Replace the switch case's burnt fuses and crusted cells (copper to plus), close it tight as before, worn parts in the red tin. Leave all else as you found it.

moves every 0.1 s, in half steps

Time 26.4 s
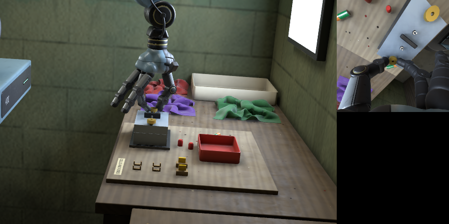C515 R494613665500600500415500448019t500478675i530615665m500520677r470620661e417460641

Ri500508494
Ri500507494r500504496
Ri500503497r500503497
Ri500503497
Ri500503497
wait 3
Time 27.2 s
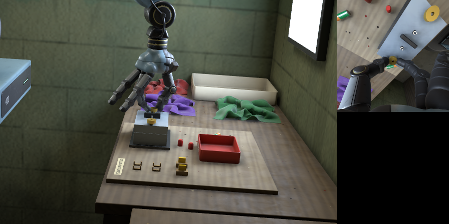C515 R494613665500600500415500448019t500478675i530618663m500520677r470626656e417460641

R500500500500460500500
R500502500500418500500
R500502500500396500500
R500502500501392498500
R500502500501392498500
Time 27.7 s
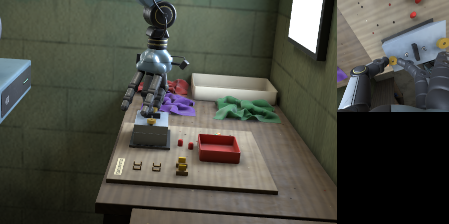C515 R494613665500600500465500406019t500478675i530618663m500520677r470626655e424456634

R500500500500392500500
R500502500500392500500
R500502500500392500500
R500500500500392500500
R500502500500392500500
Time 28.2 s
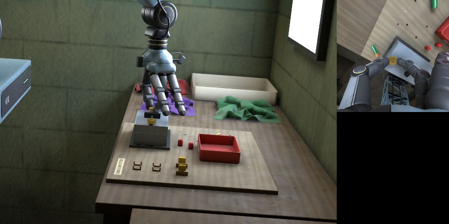C515 R494613665500600500550500413019t500478675i530618663m500520677r470626655e433453624

R500502500500394500500
R500500500500394500500
R500502500500392500500
R500502500500392500500
R500500500500392500500
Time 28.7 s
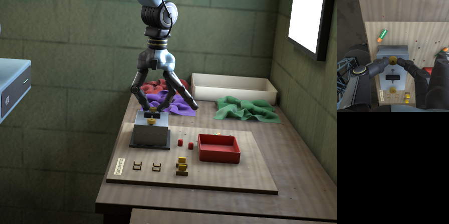C515 R494613665500600500600500503019t500478675i530618663m500520677r470626655e442453615

R500502500500392500500
R500502500500392500500
R500502500500394500500
R500502500500394500500
R501502498500392500500
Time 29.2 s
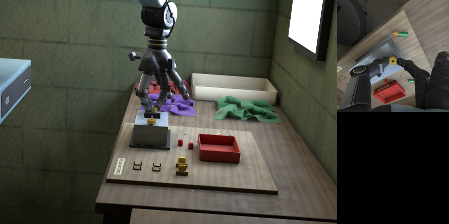C515 R494613665500600500554500584018t500478675i530618663m500520677r470626655e451454606

R501502498500392500500
R500502500500392500500
R500502500500394500500
R500502500500394500500
R501502498500396500500
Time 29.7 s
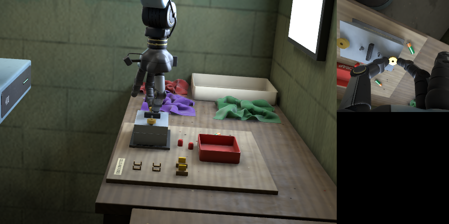C515 R494613665500600500461500592018t500478675i530618663m500520677r470626655e461457596

R500502500500396500500
R500502500498398499500
R500502500498398499500
R501502498500398500500
R501502498500400500500
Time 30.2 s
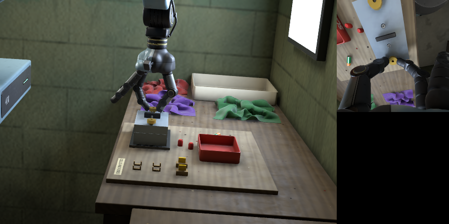C515 R494613665500600500403500523019t500478675i530618663m500520677r470626655e471462586

R501502498500402500500
R500502500498402499500
R501502498498402499500
R501504498500402500500
R501504498500404500500
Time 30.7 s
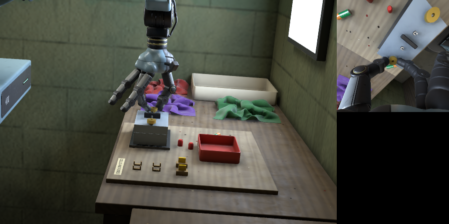C515 R494613665500600500421500439018t500478675i530618663m500520678r470626655e480469577

R501502498500426500500
R500502500500462500500
hold
hold
Rt500510496i500503498m500484494
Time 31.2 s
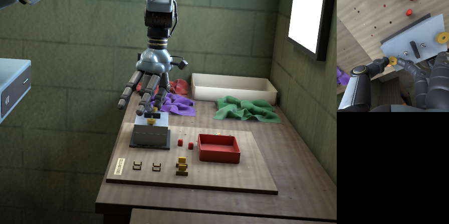C515 R494613665500600501446501416018t500478675i530618663m500520678r470626655e483473574

R500498500500508500500t500503499i500501499m500494498
R500496500500540500500t500499500i500499500m500501500e490488509
R500492500500574500500i500499501
R500492500499592502500t500499500
R499494502499598502500t500499500m500500499
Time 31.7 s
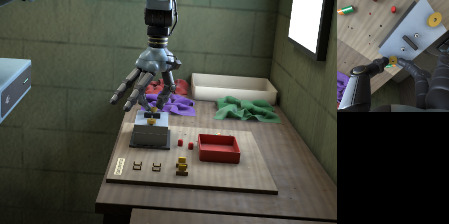C515 R494612665500600500415500447022t500477675i530619662m500522678r470626655e479468577

R500498500500600500500t500497500m500502500
R500500500500600500500t500494500i500502499m500506500
R498500499500598500500i500504497r500499501
R500500500500600500500t500495500i500505496
R500498500500602500500i500504496
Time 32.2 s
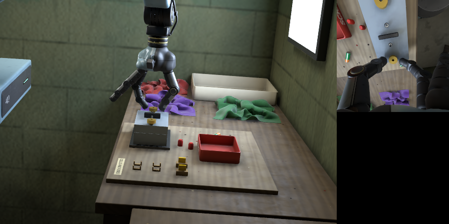C515 R494612665500600500403500524032t500472675i530620661m500527678r470626656e469461587

R500498500500602500500i500503497
R500500500502602501500i500503497
R498500499502602501500
R499498497500604500500
R501498498499606502500i500505496
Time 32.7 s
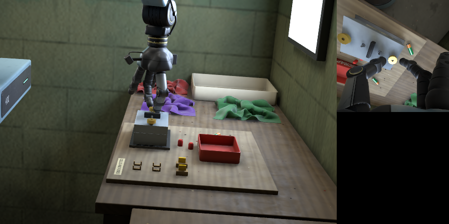C515 R494612665500600500471500596035t500470675i530621660m500528678r470625656e459455596

R500500500500606500500
R500500500500608500500i500503497
R498498499500608500500
R500498500502608501500
R500500500502606501500
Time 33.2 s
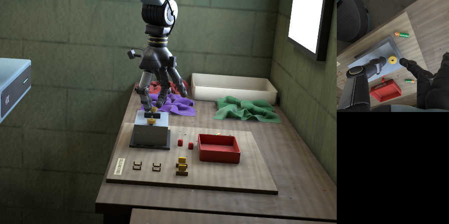C515 R494612665500600500563500578035t500470675i530625657m500528678r470625656e450452606

R500500500500606500500
R500500500500606500500
R500500500500608500500
R498500499500608500500
R498500499500606500500
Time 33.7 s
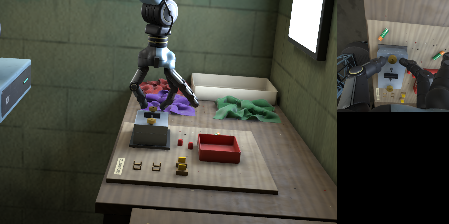C515 R494612665500600500600500491035t500470675i530625656m500528678r470625656e441452615

R500500500502606501500
R500500500502608501500
R500500500500608500500
R498500499499606502500
R500500500499606502500
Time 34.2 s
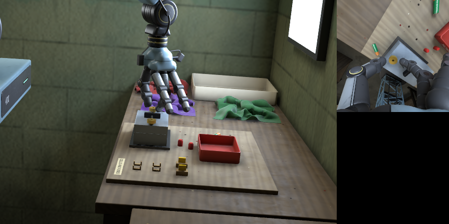C515 R494612665500600500549500413035t500470675i530625656m500528678r470625656e432453624

R501500498500608500500
R500500500500608500500
R498500499500606500500
R500500500500606500500
R500504500499608502500
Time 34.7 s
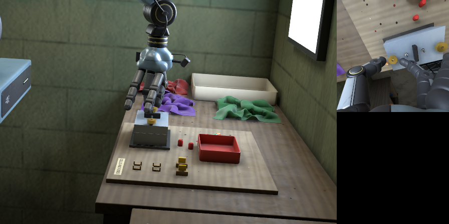C515 R494612665500600500455501411035t500470675i530625656m500528678r470625656e422456634

R500508500499608502500
R501510498500580500500
R500510500500538500500
R501506498
R501504498t500500501
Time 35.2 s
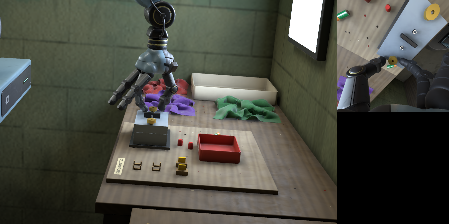C515 R494613665500600500414500449035t500470675i530625656m500528678r470625656e418460641

hold
Rt500501500i500499501m500498500r500499501
Rt500506499i500495504m500491498r500495504
R498500499t500511497i500493506m500483495r500493506
R498496499t500514496i500493506m500480493r500492506
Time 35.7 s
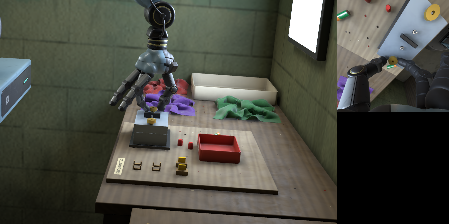C515 R494613665500600500414500449024t500474675i530621660m500522676r470621660e418460641

Rt500511496i500492506m500483494r500492506
Rt500512496i500492506m500483494r500492506
Ri500492506r500492505
Rt500511497i500492505m500482494r500492505
R500498500t500511497i500492505r500492505
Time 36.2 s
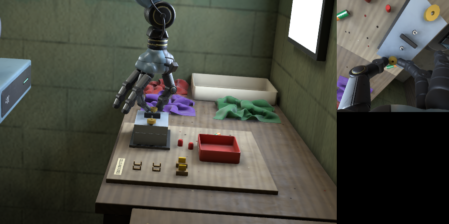C515 R494613665500600500414500448020t500477674i530610669m500520676r470609668e418460641

Ri500492505m500481493r500492505
Ri500498501r500498501
Ri500509494r500509495
Rt500511496i500509495r500509495
Ri500509494r500509494
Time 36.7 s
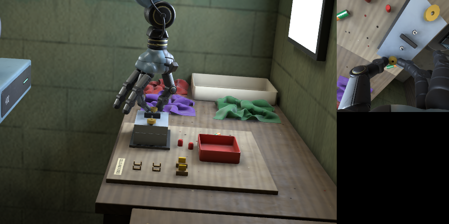C515 R494613665500600500415500448020t500477675i530611668m500520677r470611668e418460641

Ri500508494r500508494
Ri500503497r500508494
Ri500503497r500508494
Ri500503497r500508493
hold
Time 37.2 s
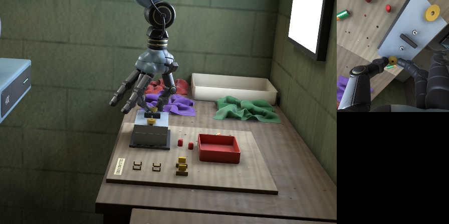C515 R494613665500600500415500448020t500477675i530611668m500520677r470622659e418460641

hold
R500498500500458500500
R500498500501418498500
R503498499501396498500
R500498500499394497500
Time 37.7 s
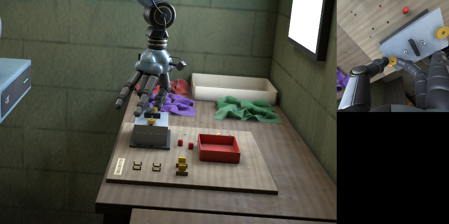C515 R493613665500600500447500415019t500477675i530611668m500520677r470625656e422457636

R502498501498392499500
R502498501500392500500
R502498501500392500500i500504498
R500498500501392498500
R499498502500392500500i500503498
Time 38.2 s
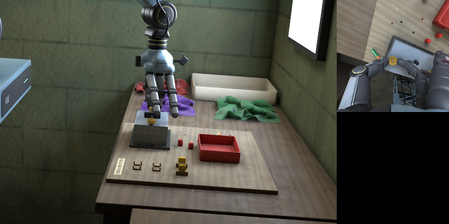C515 R494613665501600500541499409019t500478675i530612667m500520677r470625656e431454626

R499498502500392500500i500506495
R499498502500392500500i500507495
R499498502500392500500
R499498502500392500500
R499498502500392500500
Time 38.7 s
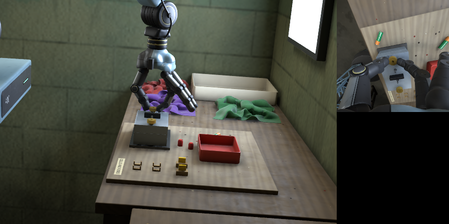C515 R494613665501600500599499483019t500478675i530620661m500520677r470625656e440452617

R499498502500392500500
R500498500500392500500
R500498500500392500500
R497498501500392500500
R497498501500394500500
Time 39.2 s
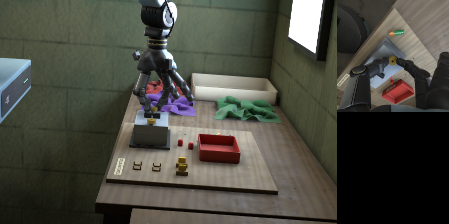C515 R494613665501600500569500572019t500478675i530620661m500519677r470625656e449453607

R498498499500394500500
R500498500500392500500e544514454
R500498500500392500500
R500498500500392500500
R498498499498394499500
